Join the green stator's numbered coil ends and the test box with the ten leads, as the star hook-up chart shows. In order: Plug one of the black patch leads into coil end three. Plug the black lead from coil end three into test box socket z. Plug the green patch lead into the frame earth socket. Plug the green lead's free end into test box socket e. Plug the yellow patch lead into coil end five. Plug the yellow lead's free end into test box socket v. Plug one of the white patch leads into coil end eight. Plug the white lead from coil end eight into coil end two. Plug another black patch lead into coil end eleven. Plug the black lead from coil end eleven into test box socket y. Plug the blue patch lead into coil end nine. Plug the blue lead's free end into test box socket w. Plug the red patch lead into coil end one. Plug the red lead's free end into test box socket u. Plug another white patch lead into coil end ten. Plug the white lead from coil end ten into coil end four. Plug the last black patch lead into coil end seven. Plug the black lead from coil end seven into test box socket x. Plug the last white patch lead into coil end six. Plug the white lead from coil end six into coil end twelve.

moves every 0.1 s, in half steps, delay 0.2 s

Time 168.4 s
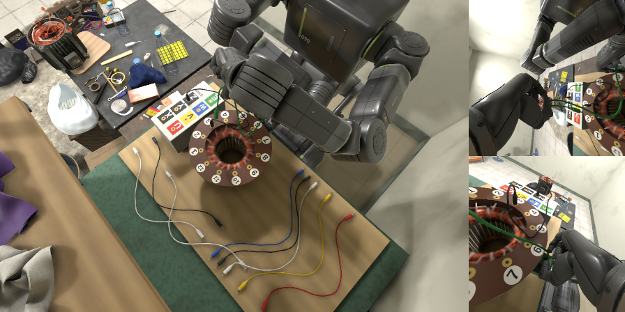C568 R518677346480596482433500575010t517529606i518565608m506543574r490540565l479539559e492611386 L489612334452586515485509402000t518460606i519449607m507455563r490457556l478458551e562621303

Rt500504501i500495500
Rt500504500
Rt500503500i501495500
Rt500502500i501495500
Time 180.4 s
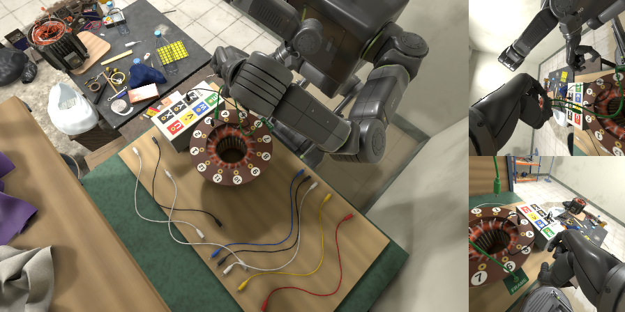C568 R510659363490594468405500532015t518526606i517568608m507544574r490540566l478540559e479588410 L489612336452586515485509402000t518460606i519449607m507455563r490457556l478458551e562621303

R457488527500462500500 L504500527
R459488526499462502500 L506498532
R463486528499460502500 L506500535e503502499
R465486524500460500500 L506500535
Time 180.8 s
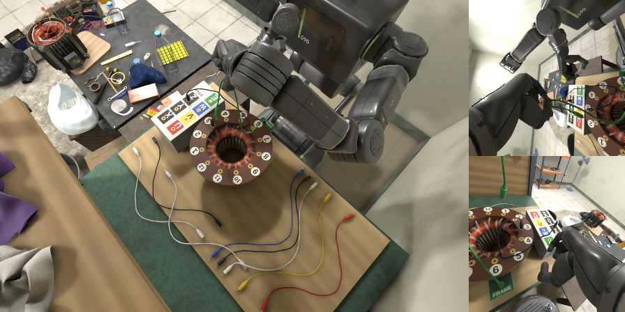C568 R501657369499594466400501505015t518526606i517568608m507544574r490540566l478540559e467590428 L490613340452586515485509402000t518460606i519449607m507455563r490457556l478458551e562622303

R466484521500462500500 L507500533
R469484516500462500500 L506502535
R472482515500462500500 L506502535
R476480512500460500500 L507500533
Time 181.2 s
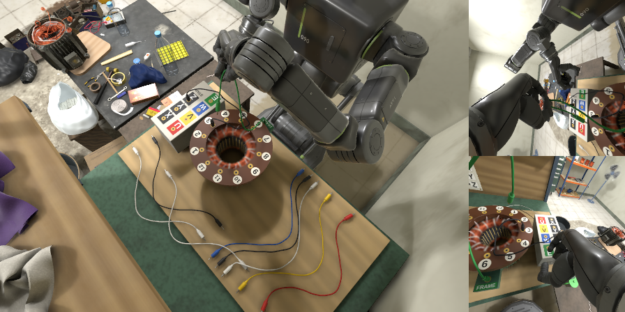C568 R493654374509594467403501474015t518526606i517568608m507544574r490540566l478540559e459597455 L491613348452586515485508402000t518460606i519449607m507455563r490457556l478458551e561623303

R478478511500460500500 L508500531
R479476509499462502500 L508500531
R481478510500462500500 L508502531
R480478508500460500500e510524559 L507500529
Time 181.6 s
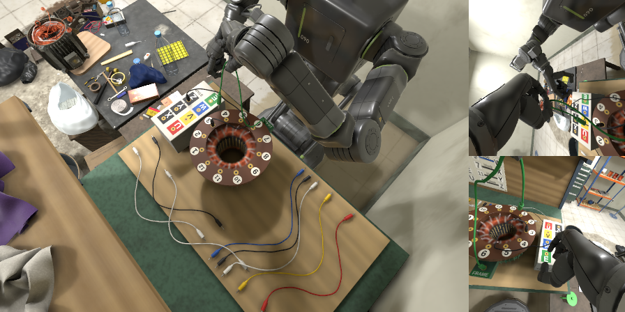C568 R488651376517594471413501451015t518526606i517568608m507544574r490540566l478540559e458603468 L491614354452586515485508402000t518460606i519449607m507455563r490457556l478458551e561623304

R480478508498460499500 L508500524
R480478508499462502500 L505498521
R482478509499462502500 L506500519
R482478509499462502500 L506500519
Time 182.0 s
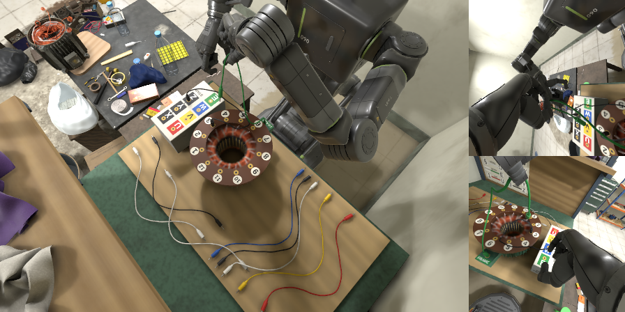C568 R484647378525594476429501429015t518526606i517568608m507544574r490540566l478540559e460608481 L492614360452587515485508402000t518460606i519449607m507455563r490457556l478458551e559624305

R485480508500466500500 L507500517
R492486503500480500500 L506498510
hold
hold
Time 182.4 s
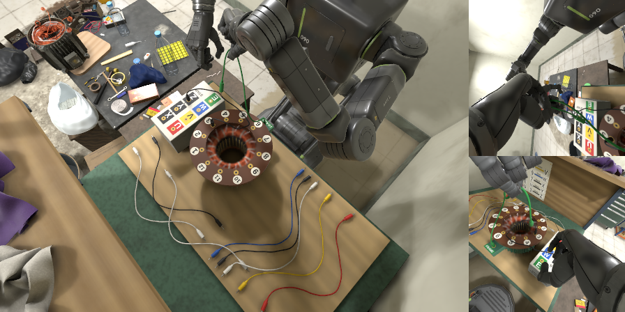C568 R480643380530594483449500414015t518526606i517568608m507544574r490540566l478540559e461612486 L493615364452587515485508402000t518460606i519449607m507455563r490457556l478458551e558624305

hold
R504498502
hold
L504498500
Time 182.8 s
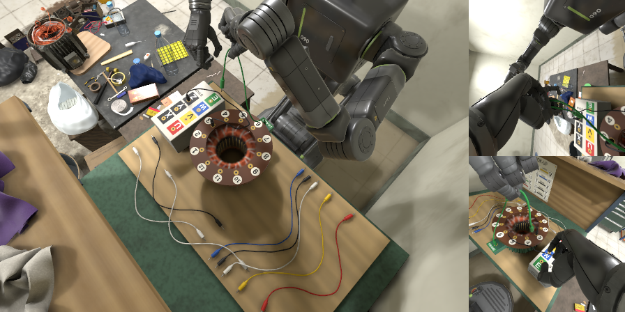C568 R479642380531594484452500412015t518526606i517568608m507544574r490540566l478540559e461612486 L493615364452587515485509402000t518460606i519449607m507455563r490457556l478458551e558624305

L506496497
L506496497
hold
hold
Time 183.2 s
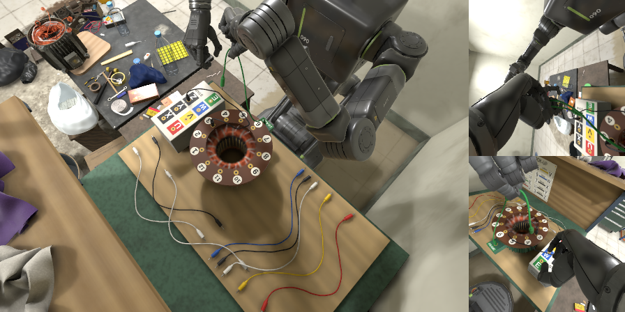C568 R479642380531594484452500412015t518526606i517568608m507544574r490540566l478540559e461612486 L493615364452587515485509402000t518460606i519449607m507455563r490457556l478458551e559624305

hold
hold
R501496485491490504500
R501492469485482508500
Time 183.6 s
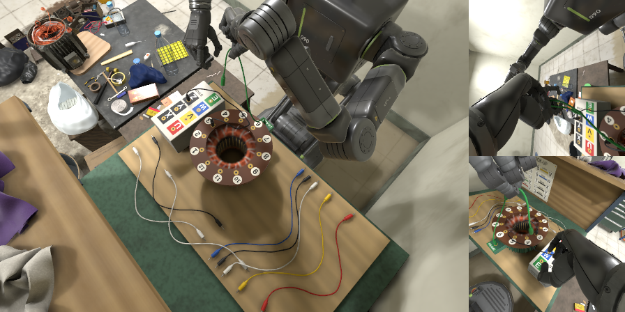C568 R479642380530594484452500412015t518526606i517568608m507544574r490540566l478540559e461612486 L493614364452587515485509402000t518460606i519449607m507455563r490457556l478458551e559624305

R500488462481478510500
R499486459478476511500
R499488459477476510500
R500488457477476510500e493504483
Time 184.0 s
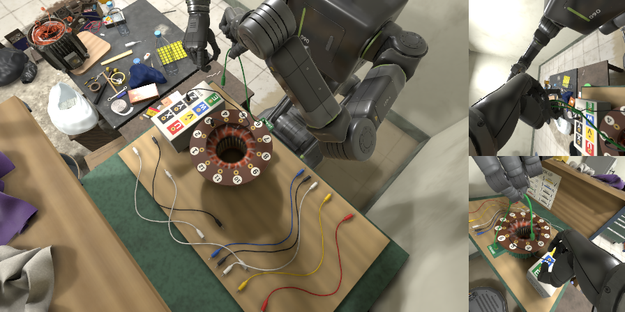C568 R479641375528593479461491408015t518526606i517568608m507544574r490540566l478540559e460613484 L493614364452587515485509402000t518460606i519449607m507455563r490457556l478458551e559624305

R503488459478478511500
R512490459478478511500
R527496469485486508500
R542500481494494503500t500501500i500499500
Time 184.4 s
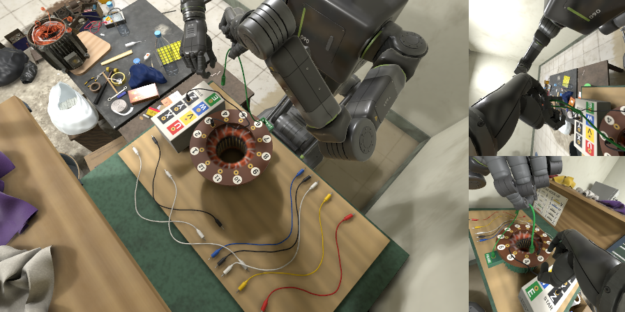C568 R478639366526591469478474406015t518526606i517568608m507544574r490540566l478540559e458615480 L493614364452587515485509402000t518460606i519449607m507455563r490457556l478458551e559624305

R546500490t500503499i501497499 L504498500
R539500494t500501500i500499500
R524500497t500504499i501496499m500500499
Rt500499501i500501501m499500500
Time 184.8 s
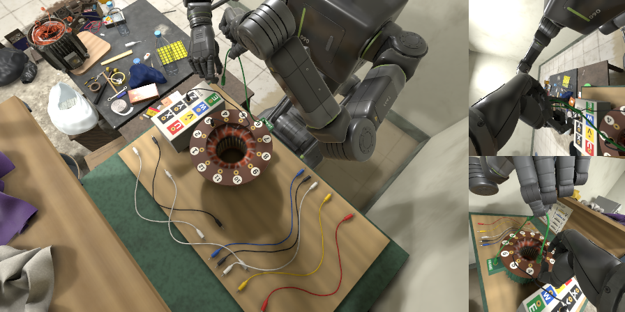C568 R484639361525590465486467407013t518527606i517567607m507544574r490540566l478540559e457614477 L493614364452587515485509402000t518460606i519449607m507455563r490457556l478458551e559624305

hold
Rm500500501
hold
hold
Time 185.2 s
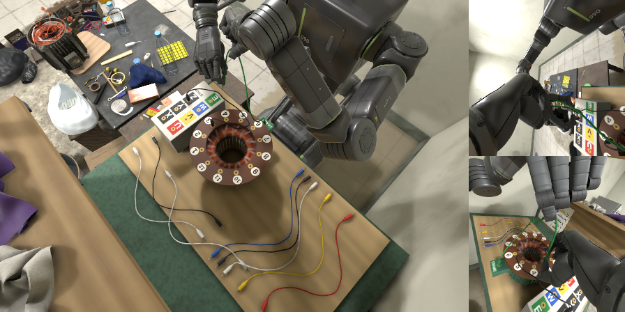C568 R487639361525590465486467407012t518528606i518566608m506544574r490540566l478540559e457614476 L493614364452587515485509402000t518460606i519449607m507455563r490457556l478458551e559624305

R505498498
R506498497
hold
hold
hold
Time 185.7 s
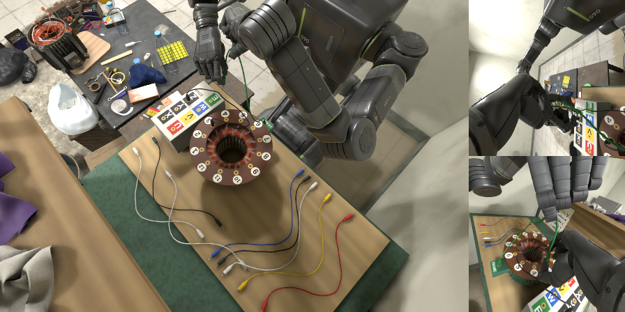C568 R488639360525590465486467407013t518527606i518567608m506544574r490540566l478540559e457614475 L493614364452587515485509402000t518460606i519449607m507455563r490457556l478458551e559624305

R504498505
R503498506
hold
hold
hold
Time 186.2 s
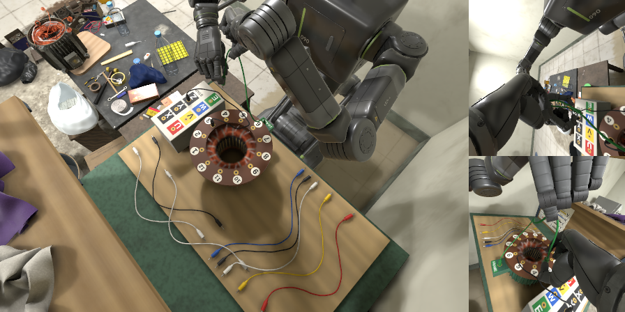C568 R488639361525590465486467407013t518527606i518567608m506544574r490540566l478540559e457614476 L493614364452587515485509402000t518460606i519449607m507455563r490457556l478458551e559624305

Rt500505500i500495500
hold
Ri500495500
Rt500502500i501495500
Ri501495500
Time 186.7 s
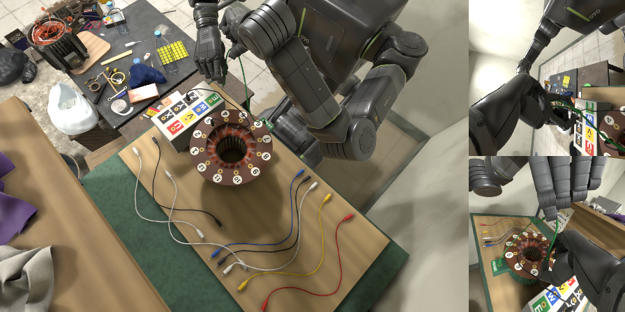C568 R488639361525590465486467407008t518530606i518563608m506544574r490540566l478540559e457614476 L493614364452587515485509402000t518460606i519449607m507455563r490457556l478458551e559624305

Rt500501500i501495500
Rt500503500i500495500
Rt500504500i500495500
Rt500504500i501495500
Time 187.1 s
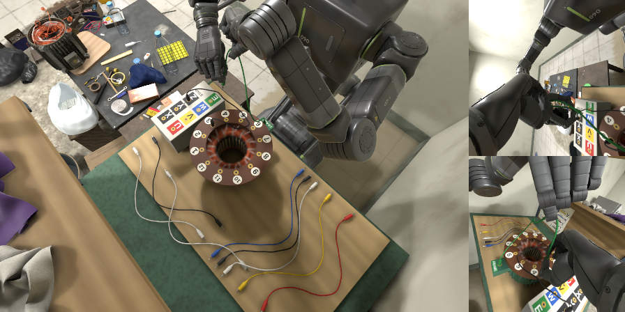C568 R488639361525590465486467407003t518533607i519557608m506544574r490540566l478540559e457614476 L493614364452587515485509402000t518460606i519449607m507455563r490457556l478458551e559624305

Rt500505497i501494496m500500499r500500499
Rt501511492i502488491m500500497r500500497l501500498
Rt502517489i503484487
Rm500500497r500500497l501501497
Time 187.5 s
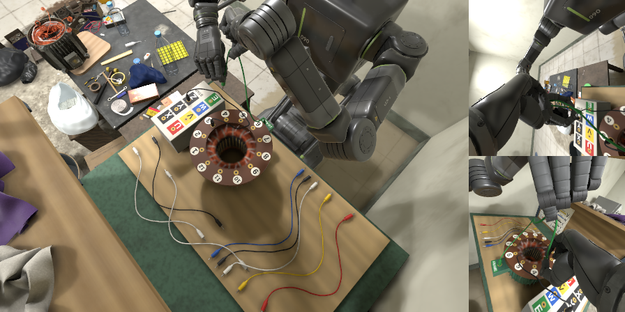C568 R488639361525590465486467407001t517534608i519555610m507544574r490540566l478540559e457614476 L493614364452587515485509402000t518460606i519449607m507455563r490457556l478458551e559624305

Rt503518489i501483488m500500497r500500497
Rt502514492i501486491m500500497l500500498
Rt502510495i501490494m500500497r500500497l500500498
Rm500500497l500500498
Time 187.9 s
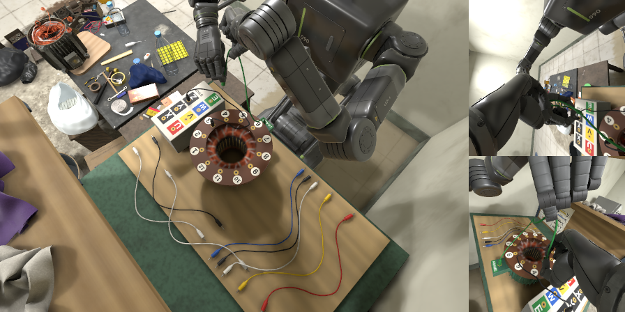C568 R488639361525590465486467407001t517534607i519555609m507544570r491540561l479540556e457614476 L493614364452587515485509402000t518460606i519449607m507455563r490457556l478458551e559624305

R495500504504504497500m500500497r500500497l500501498 L495500502
R482502513511512492500m500500497r500501498l500501498 L481506506
R468504522516520486500t501511494m500500497l500501498 L469512507
R462506525519524485500i502489494r499501499l500501498 L462516503
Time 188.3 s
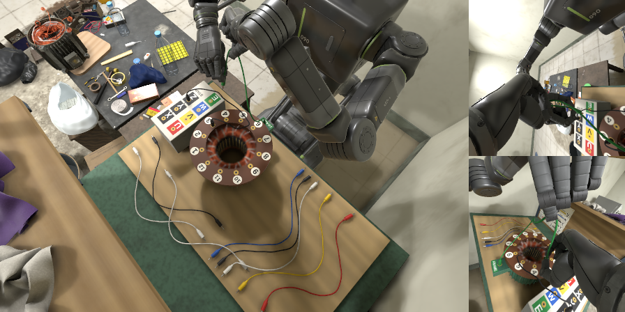C568 R487639362525590465485468406001t518534607i518555609m507544566r491540559l479541554e457614476 L493615364452586515485509402000t518460606i519449607m507455563r490457556l478458551e558624305

R460508524521526486500t501512493i502489493m500501498r499501499 L460520499499498502500
R461512523522526484500e505488507 L461524497e487504511
R467528519521524486500i501488492r500501499 L468540497e492516507
R475554514518522487500t502512494r500502499 L475562496e497536501
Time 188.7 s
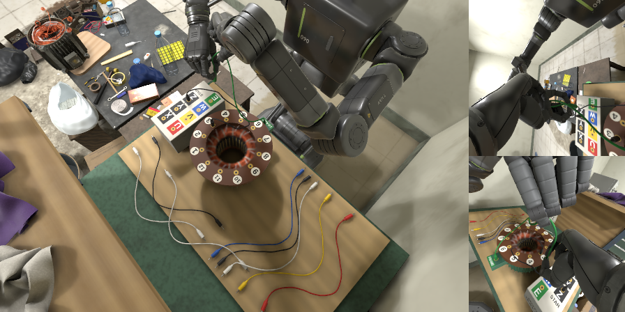C568 R479641367529591472467483407001t518534607i520555609m507544563r490541557l478542551e458614479 L485618365452587515485508401000t518460606i519449607m507455563r490457556l478458551e554625309

R485580508514516491500t503508496i497491494 L484584496e505556496
R492592503510512494500 L493594496e514562491
R500588500506506497500 L499590497
R505574498503504499500 L503574499
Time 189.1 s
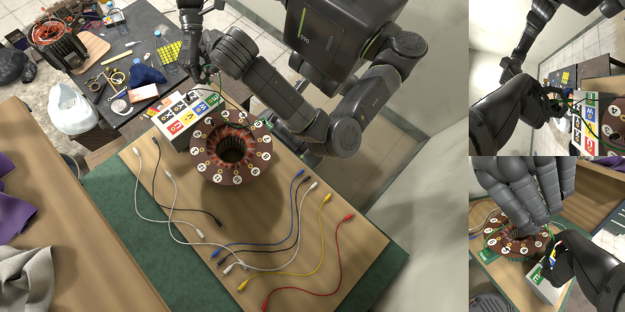C568 R474651370535591479453498412001t517534607i521555610m507545563r490543556l478542551e458615480 L479630364452586514486508401000t518460606i519449607m507455563r490457556l478458551e554631309

R504550500 L504550500
Rt501509496
R502502501500500500500 L504504500
hold
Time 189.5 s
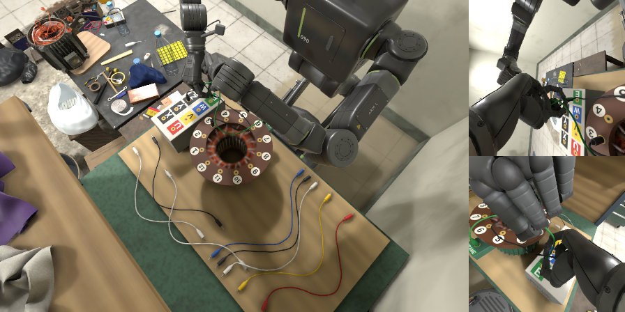C568 R473668370535591481449501414000t517534607i523554609m507545563r490543556l478542551e457620479 L478646364451586514485508401000t518460606i519449607m507455563r490457556l478458551e557642308

L503498499
hold
R501502498498500504500 L503502499
R500508500492500507500 L500514500
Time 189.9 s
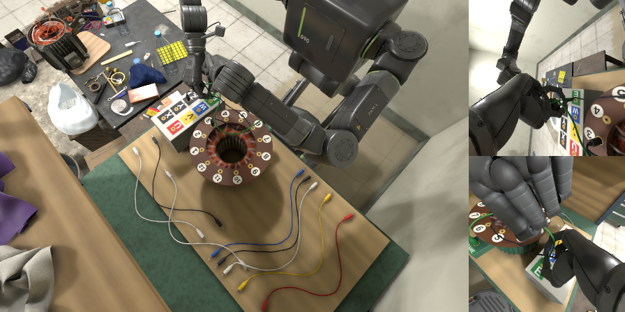C568 R473668370536591481450501414000t516535607i523554609m507545563r490543556l478542551e457620479 L478647364451586514486508401000t518460606i519449607m507455563r490457556l478458551e557642308

R502514501492500507500 L500522500
R501516503 L500526500
R502512501 L503520499
L503510499
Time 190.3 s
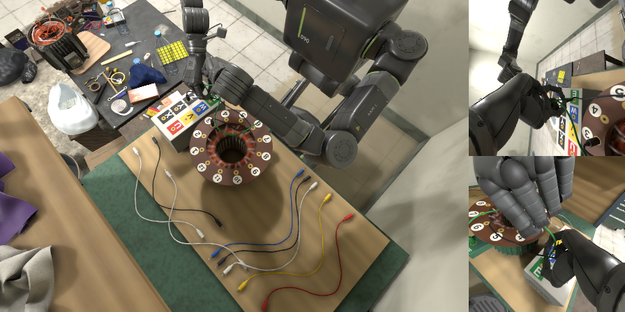C568 R473670370532592477450496414000t516534607i523554609m507545563r490543556l478542551e457622480 L478650364452586514485508401000t518460606i519449607m507455563r490457556l478458551e557645308

Rt501508496i499494497
Rt502510496i500492496
Rt502512494i500490494
Rt502509496i501492496
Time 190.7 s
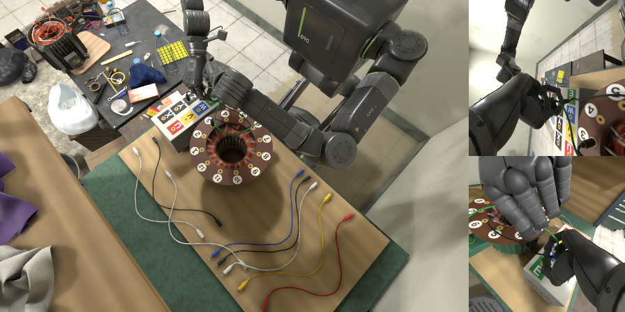C568 R473671370532592477450496414000t517539605i521549606m507545562r490543556l478542551e457622480 L478652364451586514486508401000t518460606i519449607m507455563r490457556l478458551e558646308

Rt502507497i501493496
Rt502508497
hold
R503496499t502508496 L504496500
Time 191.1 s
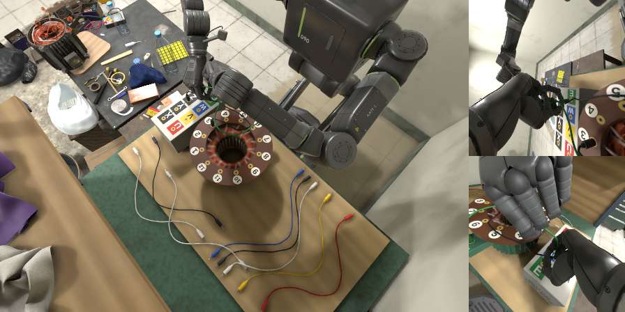C568 R473671370532592477450496414000t516539606i520549607m507545563r490543556l478542551e457622480 L478652364452586514486508401000t518460606i519449607m507455563r490457556l478458551e558646308

R507482499500496500500 L507480504
R510464498502492501500 L509460509
R513454498502490501500 L510446512
R514454498502490501500t502510495i500492494 L511444513
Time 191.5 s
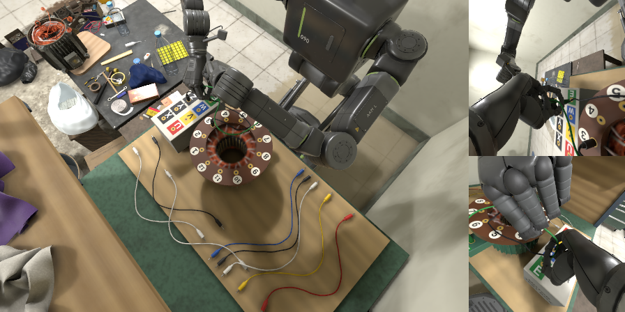C568 R473669370533592477451496413000t517540606i521549607m507545563r490543556l478542551e457621480 L478650364451586514486508401000t518460606i519449607m507455563r490457556l478458551e557644308

R514454498503492499500t502509495 L511444513
R513452498503492499500 L511444513
R513452498502490501500 L510446512
R513454498502490501500t502508496i501493495 L510446512
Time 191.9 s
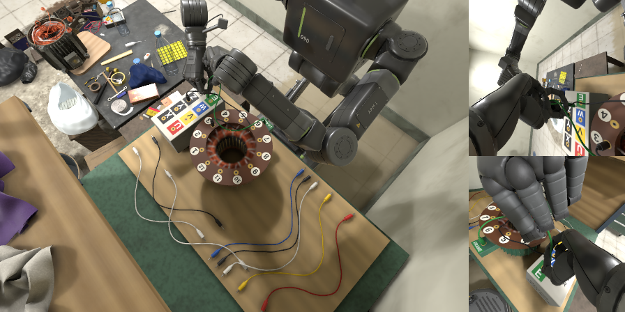C568 R475661370534592481456497410000t516540606i520549607m507545563r490543556l478542551e457618479 L480640367451586514486508401000t518460606i519449607m507455563r490457556l478458551e555639308

R513454498502490501500 L511446513
R513454498503490499500e501478489 L511444513
R514452496503490499500t503510495i502491494 L511444513
R513458498502490501500t503508496i502493495 L511450510e495462506
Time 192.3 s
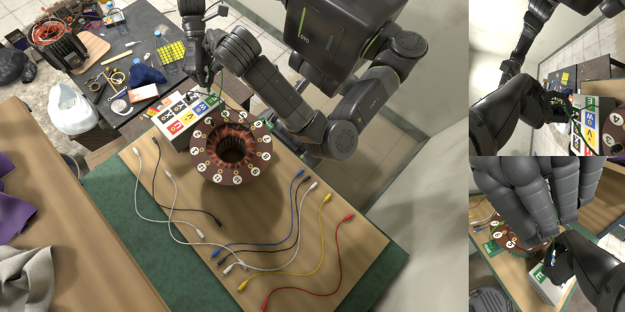C568 R477652370535593484462498407000t516540606i519549607m507545563r490543556l478542551e457615477 L481630369451586514486508401000t518460606i519449607m507455563r490457556l478458551e553633310

R510472498502494501500t502504497i501498497m500500502r500499502l501499501 L508466506
R504486500t502495500i499509500m500497504r500497504l501498505
Rt501488501i498517500m500499509r500499506
Rt501487502i498516501m500500506r500499508
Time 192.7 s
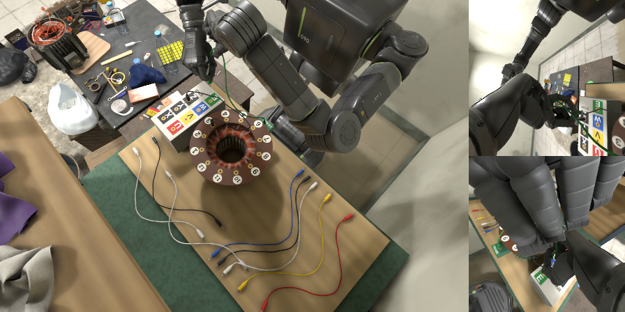C568 R479645369535593488468500405000t516540606i519550607m507545563r490543556l478542551e457611475 L483620371452586514486508401000t518460606i519449607m507455563r490457556l478458551e552626311

R504498500t500490502m500500506
Rt500496500m499500504r500499503l500500502
Rr500500501
hold
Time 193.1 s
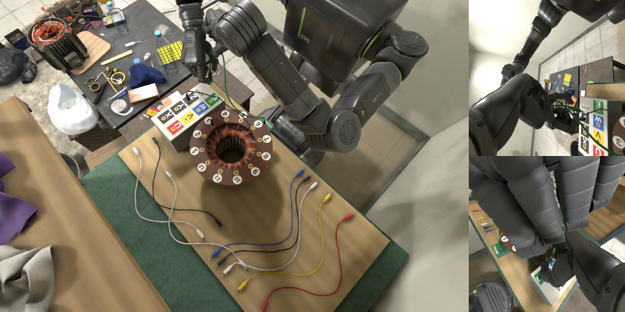C568 R479644369536593488468500405013t518528607i518567607m507544571r490541565l479540556e457611475 L482620371452586514486508401000t518460606i519449607m507455563r490457556l478458551e552626311

Rm500500501l500500502
hold
hold
R500498500l500499501
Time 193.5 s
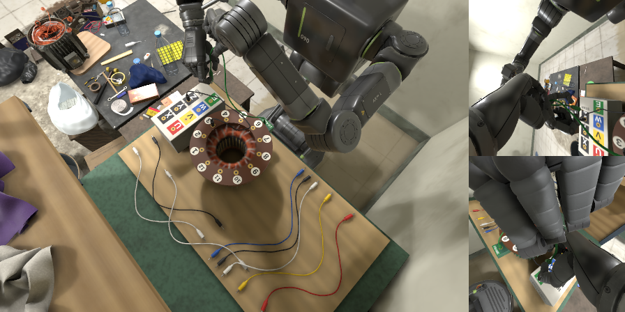C568 R479644369536593488468500405014t517526607i518567608m506543574r490540566l478540559e457611475 L483620372452586514486508401000t518460606i519449607m507455563r490457556l478458551e552626311

R489498503
R475500509
R468502515
R466504518
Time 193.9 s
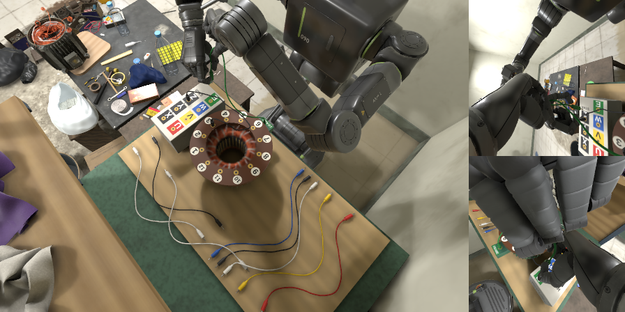C568 R478644369535593488468500405014t517526607i518567608m506543574r490540566l478539560e457612475 L483620371452586514486508401000t518460606i519449607m507455563r490457556l478458551e552626311

R468510522
R471514525
R484510518
hold
